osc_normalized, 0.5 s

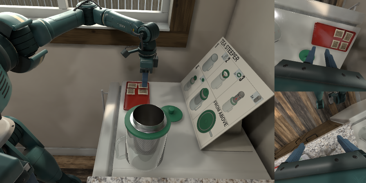R 370 -190 250, 0 0 -100, 0 100 0, 110. L 421 429 128, -1 -2 -100, -26 96 -2, 32. Base. Camera 570 -236 592, -21 77 -61, 96 29 4

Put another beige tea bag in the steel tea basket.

[0.000, 0.000, 0.000, 0.000, 0.000, 0.000, -1.00, -0.135, 0.447, -0.374, 0.004, -0.010, -0.001, 0.43, 0.000, 0.000, 0.000]
